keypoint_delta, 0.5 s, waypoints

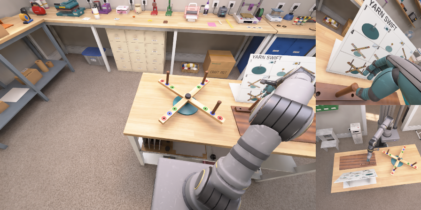R 569 476 445, 2 100 3, 63 -3 78, 29, tips 13 18 105, 20 60 106, 5 60 105. Base. Head 8 52. Camera 643, 0 79 62, 100 0 0

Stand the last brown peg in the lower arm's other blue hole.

R501533500500499499501499498t500500500i500500500m500500500 B500500500
